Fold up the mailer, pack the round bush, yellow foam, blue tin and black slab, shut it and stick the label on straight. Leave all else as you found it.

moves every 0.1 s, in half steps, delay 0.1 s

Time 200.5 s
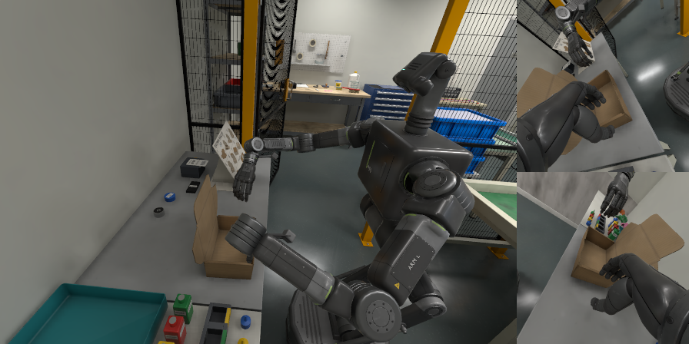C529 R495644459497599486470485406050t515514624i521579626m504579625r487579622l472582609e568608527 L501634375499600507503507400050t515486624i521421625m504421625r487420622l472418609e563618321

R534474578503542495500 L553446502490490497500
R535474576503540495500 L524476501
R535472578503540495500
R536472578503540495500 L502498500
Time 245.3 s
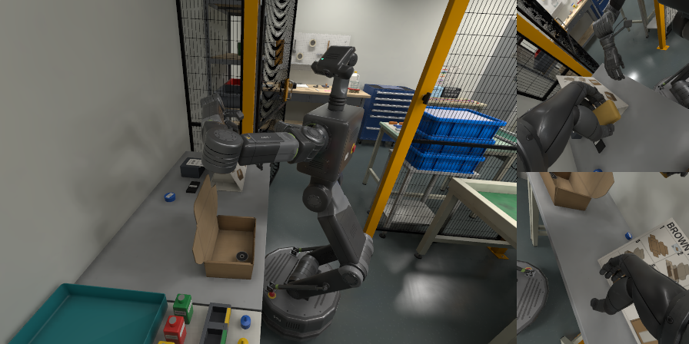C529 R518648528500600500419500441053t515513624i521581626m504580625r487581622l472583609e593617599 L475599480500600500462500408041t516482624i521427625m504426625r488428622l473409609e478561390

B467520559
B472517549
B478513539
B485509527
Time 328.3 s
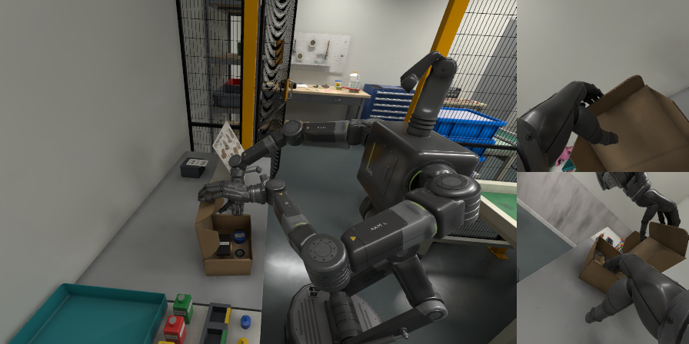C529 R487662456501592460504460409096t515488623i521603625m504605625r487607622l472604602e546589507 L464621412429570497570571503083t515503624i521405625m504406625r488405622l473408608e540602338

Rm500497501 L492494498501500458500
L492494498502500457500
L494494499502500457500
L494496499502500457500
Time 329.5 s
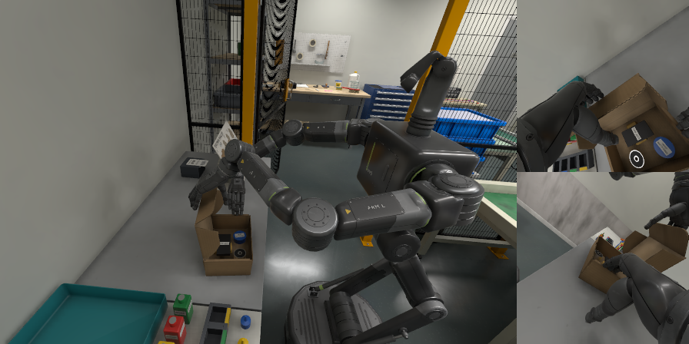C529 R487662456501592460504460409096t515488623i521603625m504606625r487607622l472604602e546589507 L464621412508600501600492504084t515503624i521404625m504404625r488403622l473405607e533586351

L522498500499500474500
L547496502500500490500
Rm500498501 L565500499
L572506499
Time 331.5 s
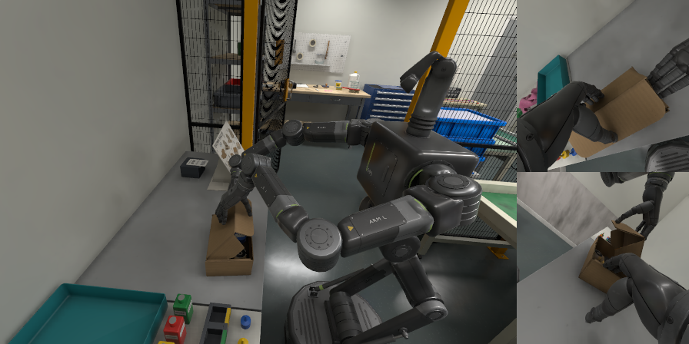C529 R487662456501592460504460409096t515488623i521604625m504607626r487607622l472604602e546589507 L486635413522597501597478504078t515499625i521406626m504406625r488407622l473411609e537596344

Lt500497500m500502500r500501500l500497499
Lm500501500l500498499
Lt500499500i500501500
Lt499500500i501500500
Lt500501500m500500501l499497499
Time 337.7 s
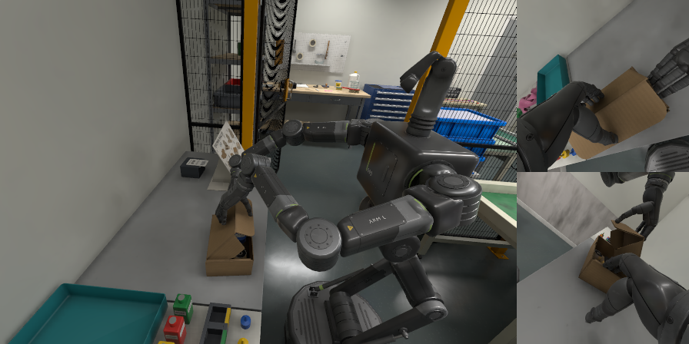C529 R487662456501592460504460409096t515488623i521604625m504607625r487607622l472604602e546589507 L486635413523597501597477504081t515501625i521405626m504406626r488408622l473410609e537596344

Rm500496500
hold
hold
hold
hold
Rm499497501
hold
hold
hold
Rm500497501
Ri499488503
hold
hold
hold
hold
hold
Ri500488503
hold
hold
hold
hold
hold
hold
hold
hold
Rm501496501
hold
hold
hold
Ri500488503
hold
Rm500496501
hold
hold
hold
hold
hold
hold
Rm499496501
hold
hold
hold
hold
hold
hold
hold
Rm500497501
hold
hold
hold
hold
Rm500496501
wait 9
R504508502m501496501
R504500502
R504496509
R503496515m500497501
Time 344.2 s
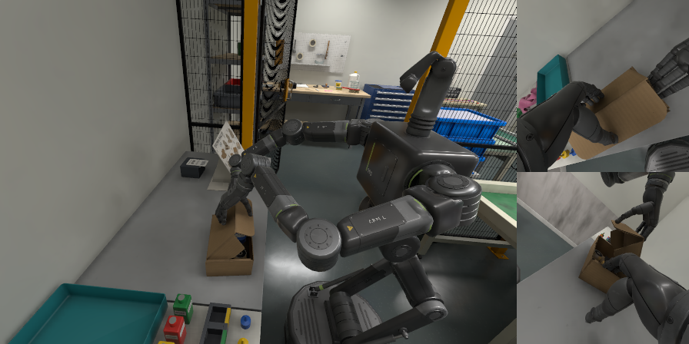C529 R487662456501592461504461408096t515488623i521601626m504605626r487607622l472604602e546588507 L486635413523597501597477504081t515502625i521405626m504407626r488408622l473410609e537596344

R503496515i500494501
Ri500507498
Ri500512497m499500500
Ri500512497m500503499
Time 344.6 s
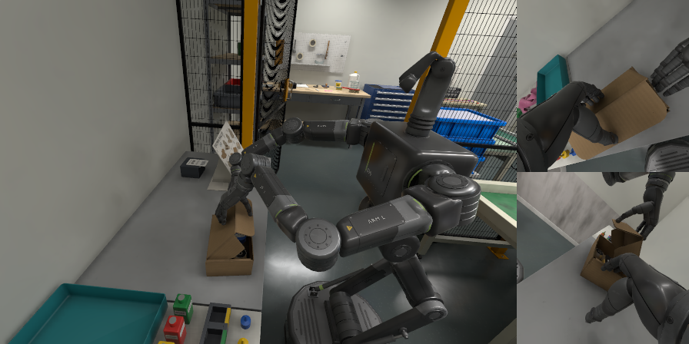C529 R487662459502593462504462407096t515488623i521596627m504603626r487607622l472604602e546587509 L486635413523597501597477504081t515502625i521405626m504407626r488408622l473410609e537596344

Rm500503499
hold
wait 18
R499496496500498500500
R497494495500496500500
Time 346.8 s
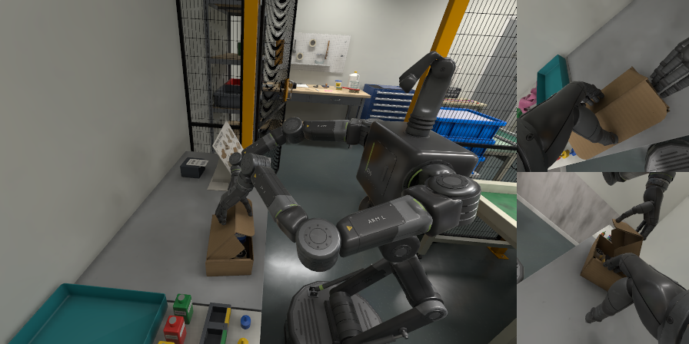C529 R487661459501593463504463407096t515488623i521606624m504606625r487607622l472604602e546586509 L486635413523597501597477504081t515502625i521405626m504406626r488408622l473410609e537596344

R497496492
R500500493500498500500
R503504491
R503508493 L502500499
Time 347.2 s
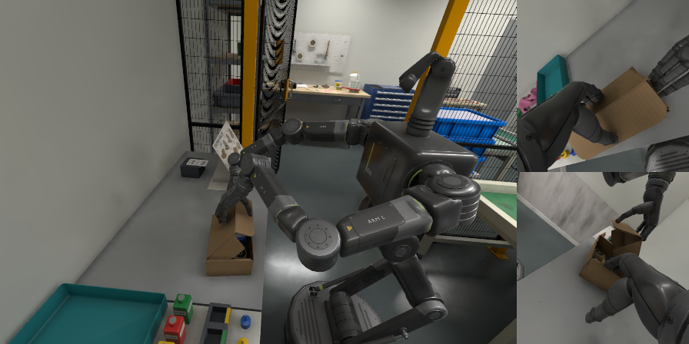C529 R486661458502593463505463407096t515488623i521606624m504606625r487607622l472604602e545587506 L486635413523597501597477504081t515502625i521405626m504406626r488408622l473410609e537596344

R502512496 L499512498
R503516498 L498526497500498500500
R502516496 L498534497501496504500
L498536497501496512500t501497500m500500499
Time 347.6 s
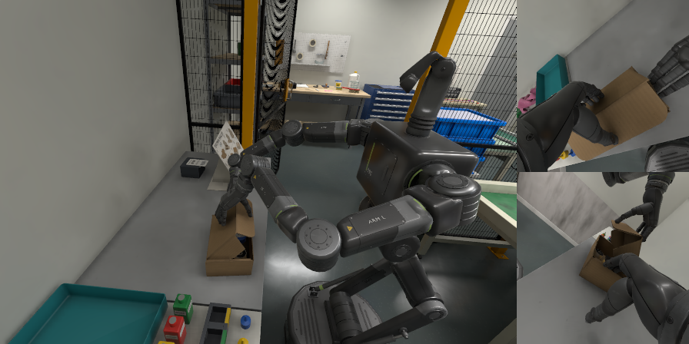C529 R486662458502592461505461408096t515488623i521606624m504609624r487607622l472604602e545589505 L486637413523597501597477505083t515503625i521405626m504406626r488408622l473410609e537597344

Rm499496502 L499538496498498518500t501495500i500501500
Rm499495502 L499540496499500523500t501493501m500501500
Rm499494502 L496538498499500523500t501494501
R504510495m499493502 L493538497499500520500t501495501i500499500
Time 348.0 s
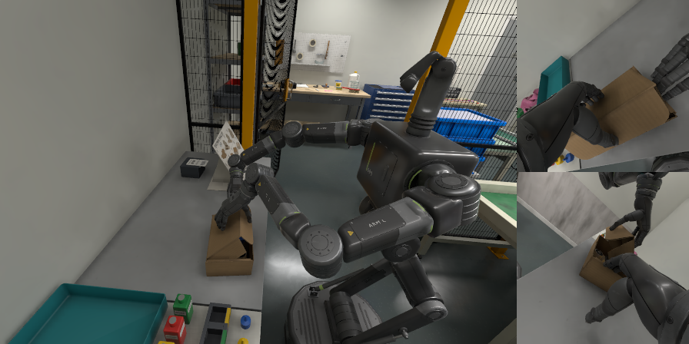C529 R486663458502592460505460408096t515488623i521606624m505610624r487607622l472604602e545590505 L485645413510600501599490506084t515504624i521405626m504405625r488408622l473410609e539603342

L491534497498500518500t501496501e507514493
Rm499493503 L492534496499500520500
Rm499492503 L502530496500500524500
L515526497499500530500t501494501
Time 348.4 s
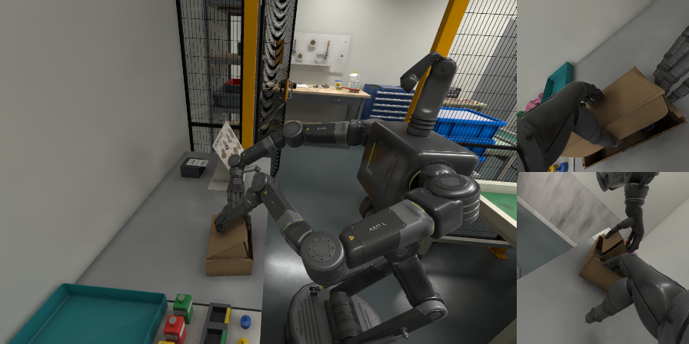C529 R486663457502592460505460408096t515488623i521606624m504609624r487607622l472604602e545590505 L483650413498600500600502506086t515506624i521404626m504405625r488408622l473410609e541605341

Rm499491502 L515520497500500522500
L508510497500500510500i500501500m500501500
Rm499491502 Lm500502500
Rm499490502 Lt500494501
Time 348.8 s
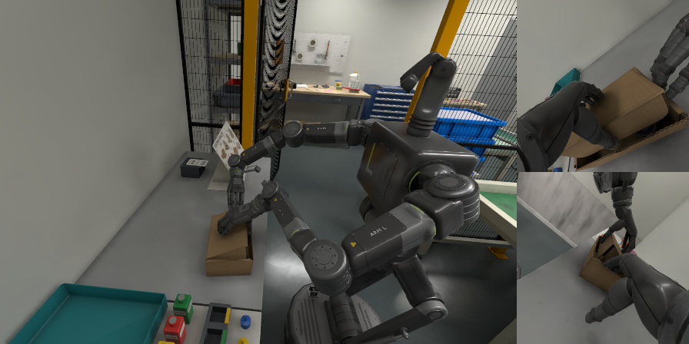C529 R486662457502592460506460409096t515488623i521606624m504608625r487607622l472604602e545590505 L485653413484599499599516506087t515505624i521403625m504403625r488408622l473410609e543609339

Lm500503500
Rm500490503 Lt500495501
hold
Rm500489503
hold
Rm499489502
hold
Rm499489502
Rm499488502
hold
hold
hold
hold
Rm499488502
hold
hold
hold
hold
Rm499487502
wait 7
Rm499487501
hold
hold
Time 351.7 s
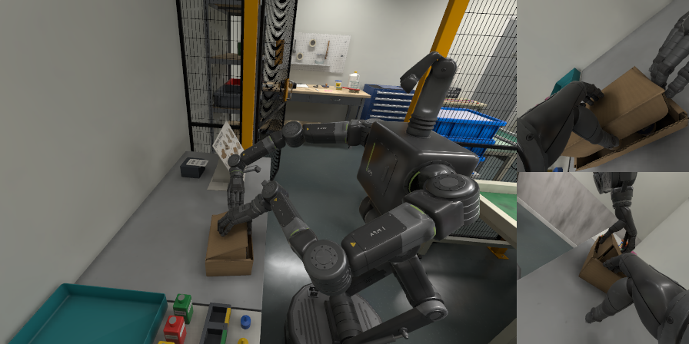C529 R486662457502591460506460409096t515488623i521606624m504606625r487607622l472604602e545590505 L485653413484599499599516506087t515505624i521404625m504404625r488408622l473410609e543609339

hold
Rm500487502
hold
Rm500487503 L503502498500500493500
R503512501 L513500498502502484500
R503510501 L518500498501502473500
L518500498502502464500t500494501i500504501
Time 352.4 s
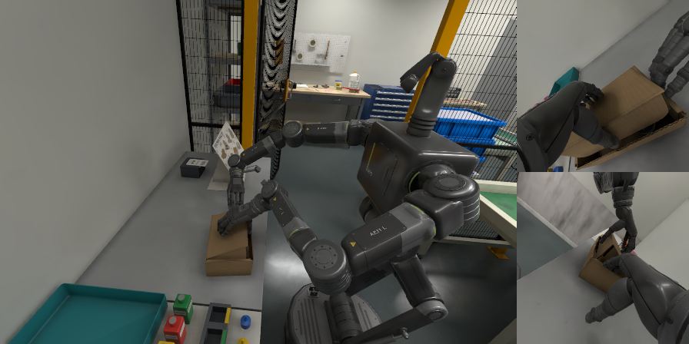C529 R486662457502592460506460409096t515488623i521606624m504607625r487607622l472604602e545590505 L486653413489599500599511505089t515505624i521402625m504401625r488408621l473410609e542608339

R503504501 L516500499502500460500t500490501i500506501m500508501
R502494503 L516500499502500460500t500488501i500507501m500509501r500501500e488482515
R503482508m499488502 L514502500501500463500t500492501
R502472511m499490501 L510504500503500469500t500506499i500497499m500500501r500495500l499493497
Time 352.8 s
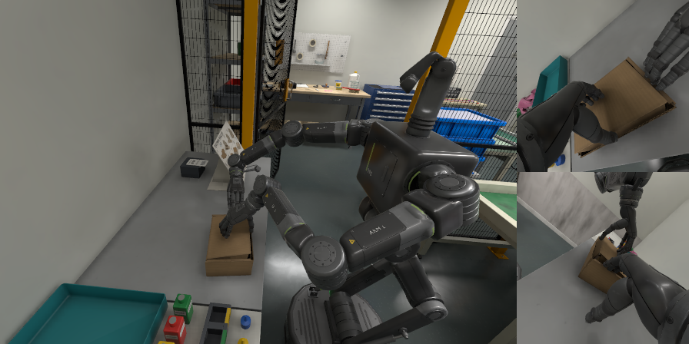C529 R486661457502592460506460408096t515488623i521606624m504604626r487607622l472604602e545589506 L489653413511599501599489505076t515496625i521407626m504404625r488408622l473410609e541606341

R502462513m500501500 L510506500501500477500m500498500
R502456513m501510498 Lt500508499i500496500
R502454518m501511498
R501454516
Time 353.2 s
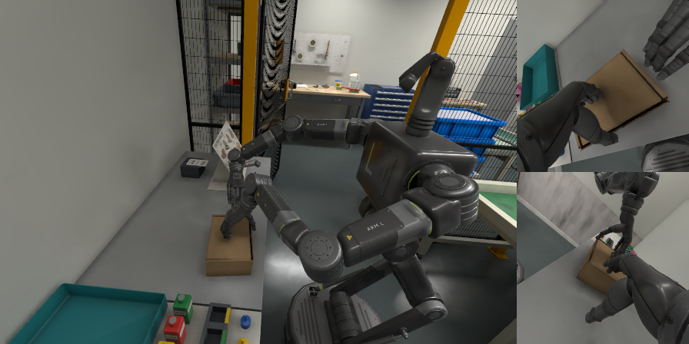C529 R486655460502593463505462407096t515488623i521606624m504601626r487607622l472604602e546582510 L491653413526597501597474505084t515502624i521404625m504403625r488404622l473406607e540604343

R503466512
hold
R503494501m500501500 Lm500501501
hold
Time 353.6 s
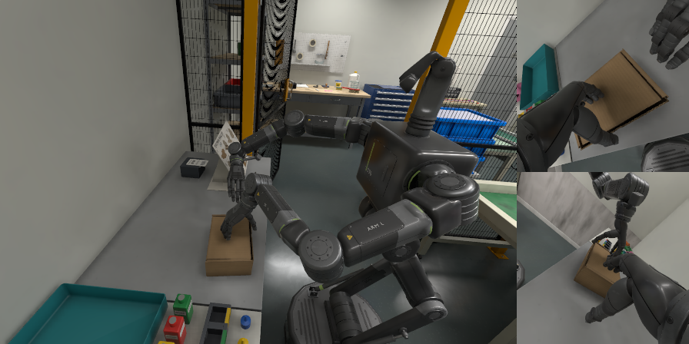C529 R486649462502593463506463407096t515488623i521606624m504606625r487607622l472604602e547579512 L491653413526597501597474505085t515503624i521404626m504402625r488404622l473406607e540604343

hold
R502498496 Lm501501501
hold
Lm501502501
L502498499m500502500
